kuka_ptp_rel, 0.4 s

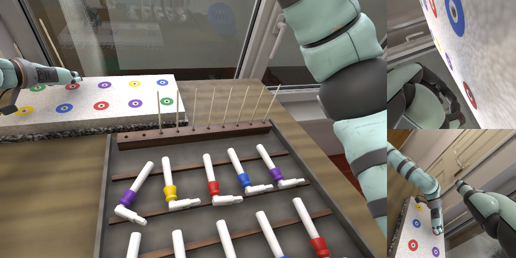R joints 115 44 -35 74 123 -98 23, 626 -10 295, 10 22 -97, 39 89 24, 25, tips 46 87 63, 22 121 81, 3 129 86. L joints 87 51 -43 62 107 -43 -86, 830 187 68, 86 0 -51, -1 100 -3, 0, tips 15 -31 91, 16 -44 92, 6 -37 57. Torso joints 73. Base. Head -14 23. Camera 288 -22 376, 67 -23 -71, -23 -97 10

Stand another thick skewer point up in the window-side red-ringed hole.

R: GRIP(24.9)
L: PTP_REL {A1 -0.36, A2 0.57, A3 -0.17, A4 1.22, A5 -0.53, A6 0.35, A7 0.89}
L: SET_thumb({thumb_x -0.6, thumb_y 4.5, thumb_z 1.0})
L: SET_index({index_x -0.9, index_y -5.7, index_z 2.0})
